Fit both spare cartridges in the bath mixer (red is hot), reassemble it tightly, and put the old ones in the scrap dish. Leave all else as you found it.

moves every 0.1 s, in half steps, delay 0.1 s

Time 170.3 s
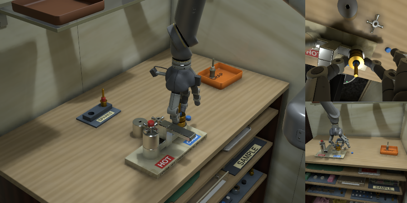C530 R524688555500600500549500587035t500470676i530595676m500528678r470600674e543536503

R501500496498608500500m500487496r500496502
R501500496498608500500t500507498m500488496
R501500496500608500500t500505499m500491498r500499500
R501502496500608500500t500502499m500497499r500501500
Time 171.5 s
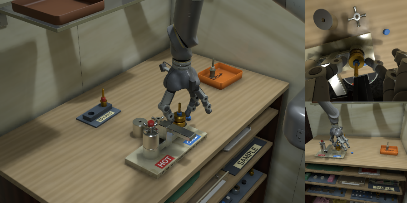C530 R524688554500600500569500573046t500465676i530604671m500534678r470607671e539538499

R502500500498392500500i500515490r500514490
R500498500498392500500i500513490r500511491
R500500500500392500500i500510492
R500500500500392500500i500506495r500505496
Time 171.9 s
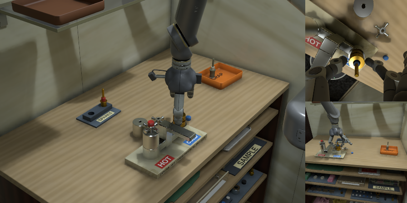C530 R524688554500600500502500600046t500465676i530620661m500534678r470620661e545535505

R500500500500392500500i500503497
R502500500500394500500
R502500500500394500500i500501499r500502498
R500500500500392498500
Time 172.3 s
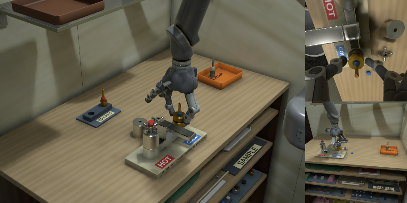C530 R525688554500600500428500569046t500465676i530624657m500534678r470624658e553533513

R500500500500392498500t500504500m500495500
R500500500498392500500t500505500m500494500
R502500500498400500500t500505500
R502500502500438500500t500508498i500498502m500488497r500498502
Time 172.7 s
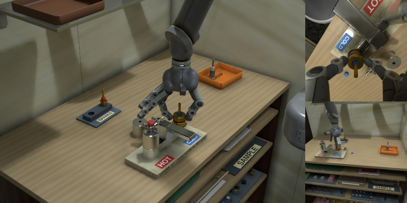C530 R525688554500600500401500485038t500468676i530625657m500530679r470624657e561533521

Rt500515496i500495504m500477492r500493506
R498500498i500493506
Ri500492506r500492506
R500498500500508500500t500512497i500492506m500483495r500492506
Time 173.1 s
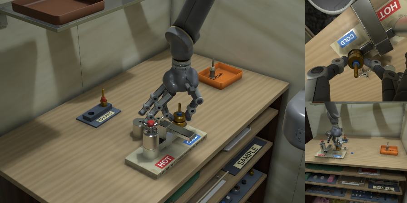C530 R525688554500600500403500476035t500469676i530619661m500527678r470618662e562533522

R500500500500546500500t500511497i500492506m500485495r500492506e481498482
R500500500500588500500t500510498i500492505m500486496r500492505
R500498500500606500500t500509498i500492505m500487496r500492505
R500500500500610500500i500492505r500492505
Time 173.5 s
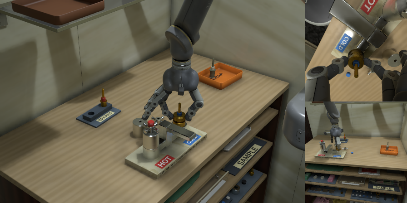C530 R525688554500600500405500530035t500469676i530608669m500528678r470607670e557533517

R500500500500610500500t500508498i500492504m500488497r500492505
R500500498500608500500t500507498i500492504m500489497
R500500498500608500500i500493504
R502500498500608500500m500490497r500499500
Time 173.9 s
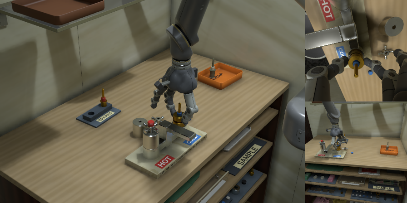C530 R524688554500600499450501586036t500469676i530600673m500528678r470600674e552534512

R502500498500608500500t500506498i500496503
R502500498500608500500r500499500
R502500498500608500500t500507498i500498501m500486496r500497501
R502500498500608500500t500508498m500485496
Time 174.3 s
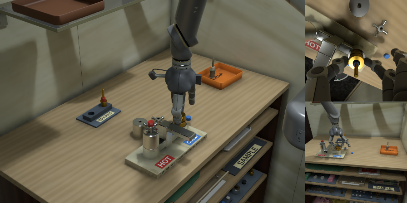C530 R524688555500600500530501595036t500470676i530596676m500529678r470599675e545536505

R502500498500608500500m500484495r500496501
R502500498500608500500
R501500496500608500500m500485496
R501500496500608500500t500506498m500489497
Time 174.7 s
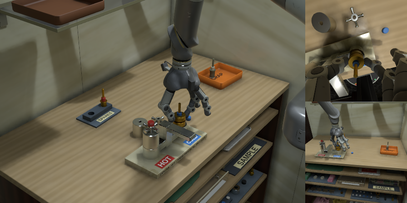C530 R525688555499600500591501542035t500470676i530595676m500529678r470594676e537540497

R499500496500608500500t500502499m500496499r500501500
R499500496498594500500t500499500m500501500
R499500496498516500500t500498500m500502500
R499500496500434498500t500497500m500503500
